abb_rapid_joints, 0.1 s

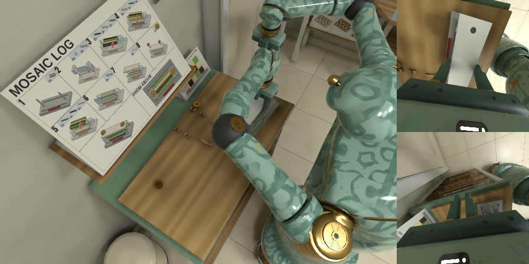R joints 120 62 -98 105 -121 116 -80, 506 -331 142, 0 -1 -100, -100 9 0, 12. L joints 122 -11 -101 80 -98 95 -36, 436 -130 118, 0 0 -100, -100 9 0, 53. Torso joints 208. Base. Camera 248 451 972, 32 -38 -87, -84 -54 -7
T_ROB_R: MoveAbsJ [119.7,61.9,-97.6,105.1,-120.6,116.0,-80.4], vmax, fine, tool0;
T_ROB_R: g_MoveTo 12.2;
T_ROB_L: MoveAbsJ [122.1,-11.2,-101.3,80.1,-98.5,94.8,-35.9], vmax, fine, tool0;
T_ROB_L: g_MoveTo 53.3;
Set_torso [207.8];
Set_base [0.0,0.0,0.0];

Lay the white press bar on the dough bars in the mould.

T_ROB_L: MoveAbsJ [121.8,-10.9,-101.5,80.9,-99.1,93.8,-34.9], vmax, fine, tool0;
T_ROB_L: g_MoveTo 44.5;
Set_base [0.0,-0.1,0.0];
